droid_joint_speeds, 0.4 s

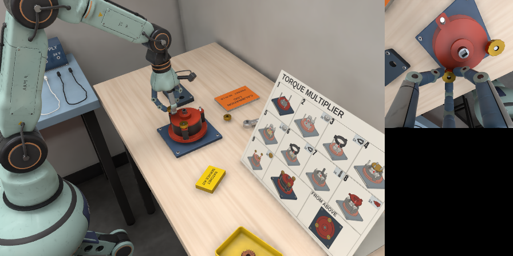R joints -8 11 110 -2 49 164, 418 56 99, 1 0 -100, -91 -41 -1, 21, tips 0 -18 146, 16 9 147, -16 10 146. Torso joints 228. Base. Camera 122 -908 791, 27 74 -62, 89 -44 -14

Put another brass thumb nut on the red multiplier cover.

[0.00, -0.02, 0.00, 0.01, 0.02, -1.30, 0.78, 0.000, -0.040, 0.014, 0.047, 0.028, 0.022, -0.051, 0.026, 0.023, 0.000, 0.000, 0.000, 0.000]
